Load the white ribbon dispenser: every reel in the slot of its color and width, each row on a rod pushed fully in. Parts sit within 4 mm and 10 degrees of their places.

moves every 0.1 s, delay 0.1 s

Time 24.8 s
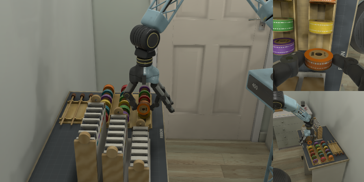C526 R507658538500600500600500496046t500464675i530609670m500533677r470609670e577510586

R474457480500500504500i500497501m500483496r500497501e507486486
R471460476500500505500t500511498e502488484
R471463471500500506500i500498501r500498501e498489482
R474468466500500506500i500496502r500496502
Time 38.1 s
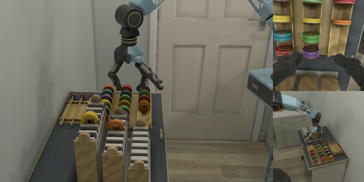C526 R494643551500600500600500496056t500459676i530622659m500539678r470624657e583510591

R530530526e513505514
R523532520e504509513
R513528512e497510509
R506520505e494508504
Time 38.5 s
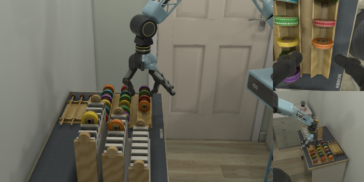C526 R507656562500600500600500496056t500459676i530622659m500539678r470624657e588512597

R502510501e495504501
Re498501500
hold
hold
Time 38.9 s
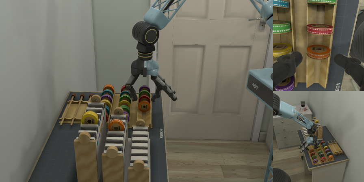C526 R509661564500600500600500496056t500459676i530622659m500539678r470624657e587514599

R500503499
R500508499
R500514498
R500518499t500502500i500503497m500498500
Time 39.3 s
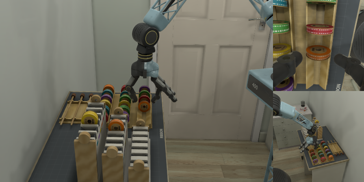C526 R509663563500600500600500496056t500459676i530622659m500539678r470624657e586515599

R500516499t500505500m500495500
R500511500m500495500
R500505500t500505500i500503497m500496500
Rt500505499i500502498m500492498r500499501
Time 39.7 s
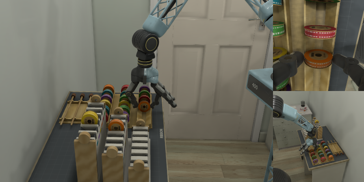C526 R508670563500600500600500496049t500462676i530621660m500535678r470624657e582518599

Rt500511497i500499501m500482495r500494505
Rt500515496i500495504m500476493r500493506
R500499500t500512497i500493506m500480495r500492506
R500493500t500512497i500492506r500492506
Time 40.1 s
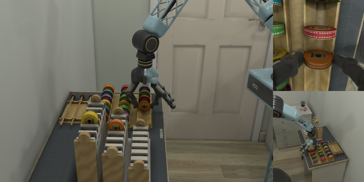C526 R508670563500600500600500496046t500464675i530619662m500533678r470620661e582518599

R500485500t500511498i500493505m500483496r500492506
R500471499t500510498i500495503m500484496r500492505
R500461495m500485496r500492505e520480493
R501461481500500502500t500509498i500501499m500486496r500492505e518477487
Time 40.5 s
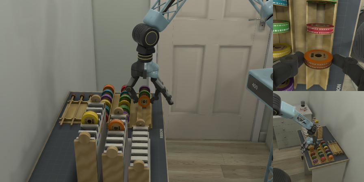C526 R508661563500600500600500496046t500464676i530605672m500533678r470609669e585514598

R503468466500500504500m500486497r500492505e512475479
R503477454500500506500t500508498m500487497r500492504e505474472
R504483449500500507500r500493504e501475468
R504487448500500507500r500494503e499477466
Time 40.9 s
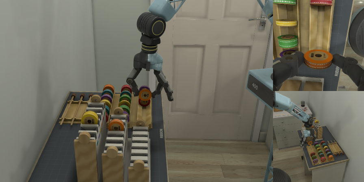C526 R509649548493600501600507496046t500464676i530603674m500533678r470600674e591504589

R504488448500500507500e498478464
R503489447500500507500e497479462
R502490447500499507500e496480460
R501493448500499507500e494483459
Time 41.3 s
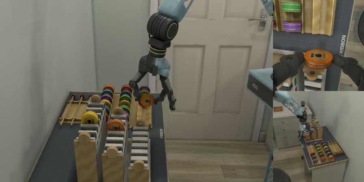C526 R511644526483598501598517496046t500464676i530603674m500533678r470595676e590494573

R500496449500500507500e491487461
R500499448500500507500e486496473
R500499447499500507500e481505487
R499500448499500508500e479506484
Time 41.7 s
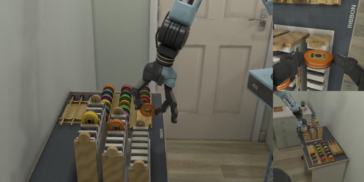C526 R510642504472596502596528496046t500464676i530603674m500533678r470595676e585489558

R498500449500500508500e480503474
R496507458500499506500e477506475
R493515472
R492519489500500501500e476511488
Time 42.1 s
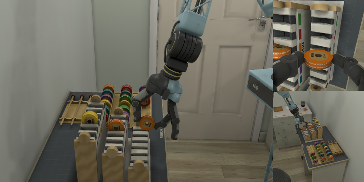C526 R509644485463593502593537497046t500464676i530603674m500533678r470595676e576491549

R493516497e484508490
R497509499
hold
hold
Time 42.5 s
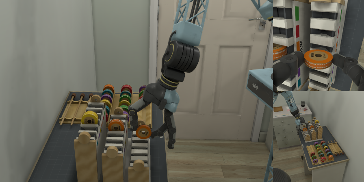C526 R507650483463593502593537496046t500464676i530603674m500533678r470595676e568495545

R500500500
hold
R499504500
R499507500
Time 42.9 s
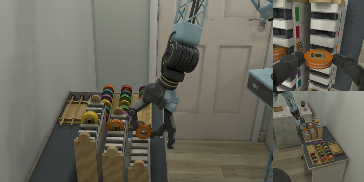C526 R506650483463593502593537496046t500464676i530603674m500533678r470595676e568496545

R497511500
R496513500
R495512500
R496510500t500507499m500489498
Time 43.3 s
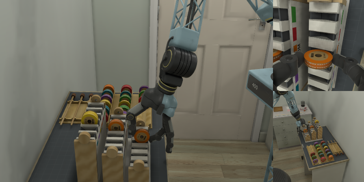C526 R505655483463593502593537496046t500464676i530603674m500533678r470595676e564499545

R498506500t500503499i500502499m500495499
R499503500t500499500i500501500m500500499
Rm500501500
Rt500499500
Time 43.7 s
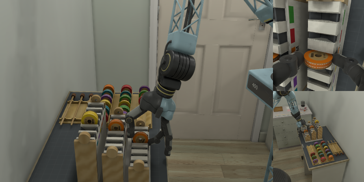C526 R504657483463593502593537496049t500462676i530603674m500534678r470595676e561501545

Ri500499500m500501500
Rt500498500i500504498m500503500r500505497
Rt500498500i500503499m500503500
R502495500t500498500i500501500
R505488500i500502499r500504498
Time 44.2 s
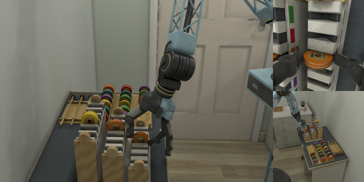C526 R504657483463593502593537496053t500461676i530606672m500537678r470598674e561501545

R509478506t500500501i500509493r500512493e525481503
R512470515500500499500t500499500i500508494m500501500r500515491e537475507
R510476531499500497500i500513490r500515490e538478515
R505489545499500494500m500501500r500512491e530488525
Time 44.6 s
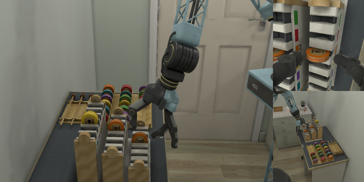C526 R507649486463593502593537496055t500460676i530608670m500538678r470609668e571494546

R501499554500500493500i500510493r500510493e521498534
R501501556500500493500i500506495r500507495e518503538
R501501555500500493500i500505496r500504497e517507541
R500501554500500493500i500507494e516510542
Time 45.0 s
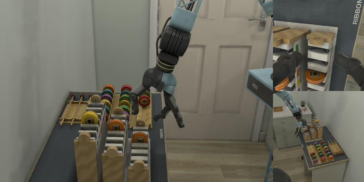C526 R509646504470595502595530496056t500459676i530617664m500539678r470622659e582491559

R500503555500500493500e515513542
R500505555500500494500e513515542
R500507555500501494500
R499507554500501493500r500501499
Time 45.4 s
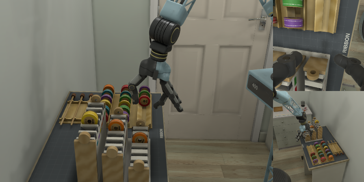C526 R509647529481598501598519496056t500459676i530624658m500539678r470624658e588497577

R499507554500500493500
R499508554500500494500
R499508554501500494500e509521531
R499508553501500493500
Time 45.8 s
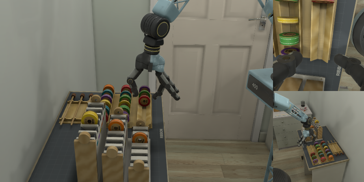C526 R509650552490600500599510496056t500459676i530625657m500539678r470623658e593505592

R499513548500500494500
R499520542500501495500
R500522527
R500519512
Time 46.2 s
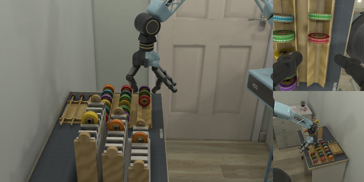C526 R509656573499600499600501496056t500459676i530625657m500539678r470623658e595515604

R500511502
R500503499501500500500
hold
hold
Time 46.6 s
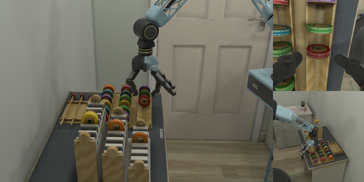C526 R509661576500600500600500496056t500459676i530625657m500539678r470623658e593518606

R500504500
R499509500
R499515499
R500518499t500501500m500498500
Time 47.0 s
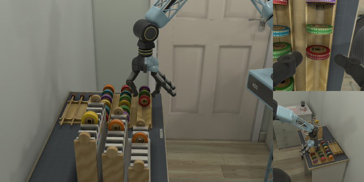C526 R509662576500600500600500496056t500459676i530625657m500539678r470623658e592518606

R500516499t500505500m500495500
R500511500e495508504
R500506499t500505500m500496500
R500502500m500494499r500501499
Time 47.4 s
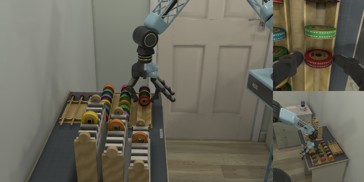C526 R509669576500600500600500496050t500462676i530625657m500535678r470623658e588522607

Rt500511497i500497503m500482495r500498502
Rt500517495i500492506m500472491r500494505
R500499500t500515496i500491508m500476493r500491507
R500493500i500492506m500478494r500491507
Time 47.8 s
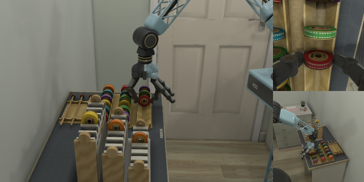C526 R509670576500600500600500496046t500464675i530621660m500533677r470620661e588523607

R500484499t500513497i500492506m500480495r500494505
R501470498t500512497i500492505m500481495r500497502
R501460494i500492505m500482496
R501461480500500502500t500511498i500492505m500483496r500498501
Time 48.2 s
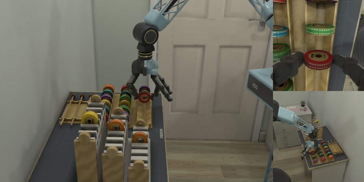C526 R509666575500600500600500496046t500464675i530612667m500533678r470610669e591518606

R501470463500500505500t500510498i500492505r500497502e510475480
R501481451500500506500i500492504m500484496r500497502e503477476
R503487447500500507500t500509498m500485496r500497502e498477472
R503489446500499507500r500499501e495477469
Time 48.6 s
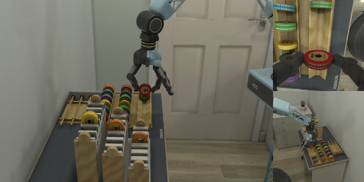C526 R509650562494600501600506495046t500464675i530601674m500533678r470606671e596508597

R503489446500499507500i500496502m500486496e494477467
R502490446500500507500r500501499e494478464
R502491445499500507500r500502498e493478461
R502491445499500507500r500502499e493480459
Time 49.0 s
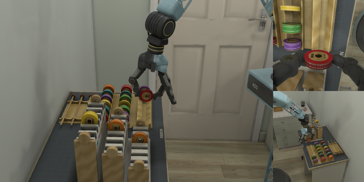C526 R510646540484599502599516496046t500464675i530596676m500533678r470605672e593497582

R501492446500500508500r500497501e492481458
R501496446500499507500m500485496e489488463
R500498447500499507500r500497501e486492466
R499498449500500507500r500495502e485494466
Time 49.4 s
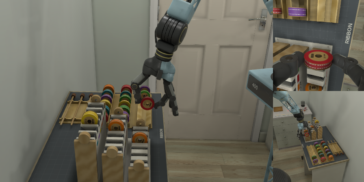C526 R511643516473596502596527496046t500464675i530595677m500533678r470603673e589490564

R499499450499500507500r500494503
R497506458499500505500
R493514470500500504500r500495502
R491518484
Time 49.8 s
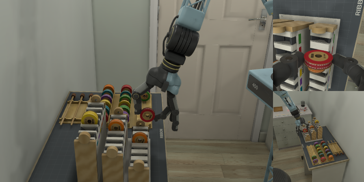C526 R510643498465594502594535496046t500464675i530595677m500533678r470598675e582489551

R493517494
R496511500
hold
hold
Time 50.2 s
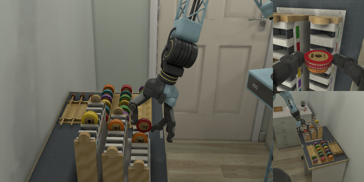C526 R507650492463593502593537496046t500464675i530595677m500533678r470594676e572494549

hold
R500504500
R498509500
R496512500e486512506
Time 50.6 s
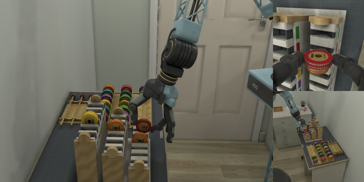C526 R507650492463593502593538496046t500464675i530595677m500533678r470594676e572494549

R495513501
R496512501
R496509500t500507499m500489498
R498505499t500502499m500496499
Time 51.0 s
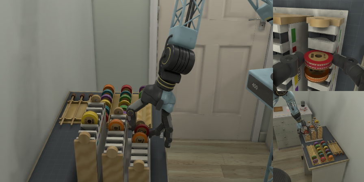C526 R505656492463593502593537496046t500464675i530595677m500533678r470594676e566499551

R499502500t500499500m500501500
R499501500
Rt500499500m500501500
hold
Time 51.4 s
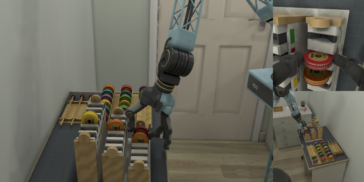C526 R504657492463593502593537496049t500462676i530595677m500535678r470594676e564500551

Rt500498500m500501500
R500499500t500498500m500501500
R503494500m500501500
R506486501t500499500
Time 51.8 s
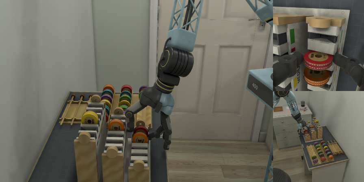C526 R504657492463593502593537496052t500461676i530595677m500537678r470594676e564500551

R510475508500500499500i500510495m500501500r500510495
R513470519500500498500t500499500i500517491m500502500r500517491e542473503
R510479536500500496500i500522486r500517491e539481515
R504492550499500494500i500518487r500516489e528493527
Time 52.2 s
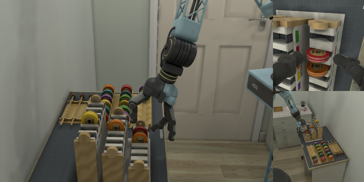C526 R508648496464593502593536496054t500460675i530604672m500537678r470603672e576492551

R500500556499500493500i500512491r500514489e520501536
R500501557500500493500i500508494r500511491e517506541
R501502557500500494500e516511543
R500504556500500494500i500502498e516514544
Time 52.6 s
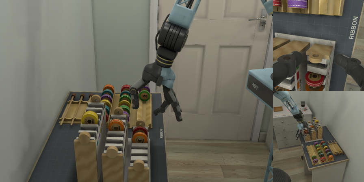C526 R509646518472596501596528496055t500460675i530623659m500538678r470621660e586491564

R500506557500500493500r500502499
R500506556500500493500
R499506556500500494500i500503497
R499506555500500494500
